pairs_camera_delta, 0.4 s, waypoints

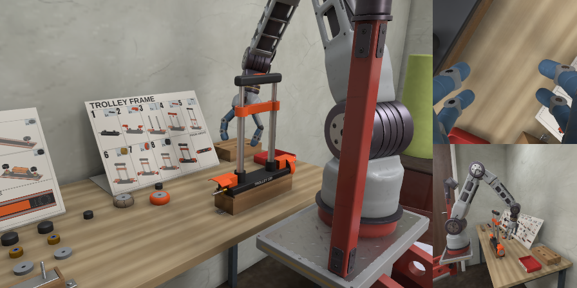R 73 -15 1047, -21 98 6, -96 -21 19, 75, tips 18 -46 147, 18 45 147, -18 45 147, -18 -45 146. Base. Camera 426, 0 -96 -28

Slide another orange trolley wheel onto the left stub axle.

position x=-133 y=+61 z=-76 rotation rx=+20.0 ry=-16.5 rz=-9.2 grip=+1 thumb thumb_x=+0 thumb_y=+0 thumb_z=+0 index index_x=+0 index_y=+0 index_z=+0 middle middle_x=+0 middle_y=+0 middle_z=+0 ring ring_x=+0 ring_y=+0 ring_z=+0 | base forward=+0 left=+0 turn_left=+0.0
